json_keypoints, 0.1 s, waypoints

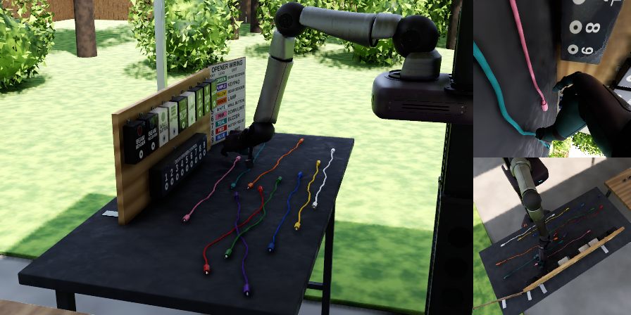R 608 -238 23, 2 -78 -63, 100 0 3, 53, tips 15 0 124, 15 93 125, 6 44 74, -10 40 66, -21 39 59. Base. Camera 82 1642 645, 26 -92 -31, -96 -27 0
{"arm": {"points": [605.7, -144.8, 98.1, 571.4, -238.2, 21.7, 644.5, -238.3, 24.0], "thumb": [15.4, 0.2, 124.0], "index": [14.6, 92.9, 125.1], "middle": [6.4, 43.7, 74.2], "ring": [-10.0, 39.9, 66.0], "little": [-21.0, 39.2, 59.5]}, "base": [0.0, 0.0, 0.000]}

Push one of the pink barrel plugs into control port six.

{"arm": {"points": [607.7, -145.4, 100.4, 572.3, -238.8, 24.6, 645.0, -238.9, 25.6], "thumb": [14.5, 0.5, 124.2], "index": [14.6, 93.1, 125.1], "middle": [6.3, 43.8, 73.8], "ring": [-10.1, 40.1, 65.9], "little": [-21.5, 39.4, 59.3]}, "base": [-0.7, -0.3, 0.000]}
